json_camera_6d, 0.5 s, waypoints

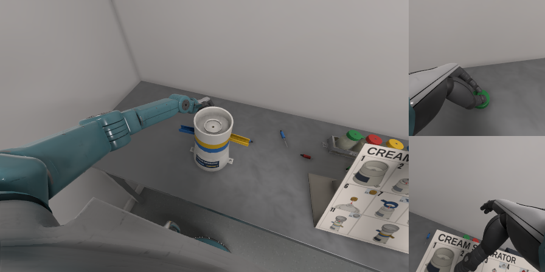R 466 22 308, -14 9 99, 43 -89 15, 96, tips 15 -28 113, 21 121 114, 4 122 115. L 53 -101 783, 61 55 57, -16 79 -59, 2, tips 17 -33 124, 16 -56 125, 6 -44 69. Base. Head 20 53. Camera 591, 0 -60 -80
{"right": {"position": [0.466, 0.022, 0.308], "rotation": [-0.891, -0.445, -0.087, 0.430, -0.891, 0.147], "gripper": 0.096, "thumb": [0.015, -0.028, 0.113], "index": [0.021, 0.121, 0.114], "middle": [0.004, 0.122, 0.115]}, "left": {"position": [0.053, -0.101, 0.783], "rotation": [0.777, -0.267, -0.570, -0.164, 0.788, -0.593], "gripper": 0.002, "thumb": [0.017, -0.033, 0.124], "index": [0.016, -0.056, 0.125], "middle": [0.006, -0.044, 0.069]}, "base": [0.000, 0.000, 0.000], "head": [0.342, 0.927]}

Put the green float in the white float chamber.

{"right": {"position": [0.466, 0.022, 0.308], "rotation": [-0.891, -0.445, -0.087, 0.430, -0.891, 0.147], "gripper": 0.096, "thumb": [0.016, -0.029, 0.113], "index": [0.021, 0.122, 0.113], "middle": [0.004, 0.122, 0.115]}, "left": {"position": [0.056, -0.128, 0.717], "rotation": [0.778, -0.267, -0.569, -0.164, 0.788, -0.594], "gripper": 0.000, "thumb": [0.016, -0.036, 0.123], "index": [0.017, -0.053, 0.124], "middle": [0.006, -0.045, 0.065]}, "base": [0.000, 0.000, 0.000], "head": [0.342, 0.927]}
